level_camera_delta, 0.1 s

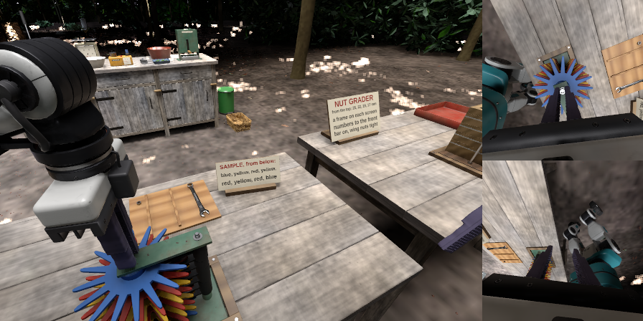R 300 270 166, -49 87 -9, 18 0 -98, 50. L -174 307 205, 0 100 0, -20 0 98, 12. Base. Camera 533, 0 55 83, 100 0 0

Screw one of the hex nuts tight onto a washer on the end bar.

R500500500 L501500500500502500515 B500500500
